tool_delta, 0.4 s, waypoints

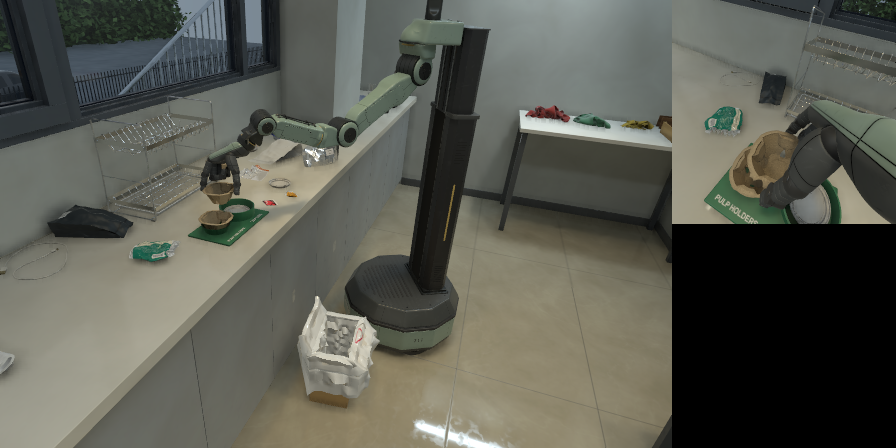R -362 583 1328, -6 91 -40, -97 3 22, 69, tips 20 -4 149, 20 116 150, 8 52 83, -14 50 73. Base. Camera 1534, 2 47 88, 100 -4 0

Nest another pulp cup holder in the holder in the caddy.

R528500544497504499485t500503501i500496500m500500500r500500500
